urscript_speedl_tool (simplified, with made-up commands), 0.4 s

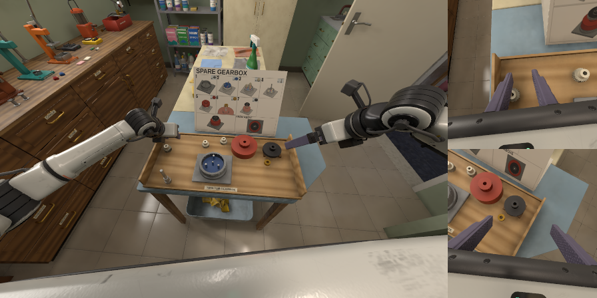R 281 384 333, -15 87 48, 96 0 29, 128. L -232 499 460, 0 83 56, 100 1 -1, 42. Base. Head -5 52. Camera 572, 0 79 61, 100 0 0

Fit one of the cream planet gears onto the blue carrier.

right: speedl(in_tool([0.000, 0.000, 0.000, 0.00, 0.00, 0.00]), a=5)
right: rq_move(0)
left: speedl(in_tool([-0.017, -0.020, -0.012, 0.02, -0.01, -0.03]), a=5)
left: rq_move(171)
set_base([0.000, 0.000, 0.000])
set_head([0.00, 0.00])
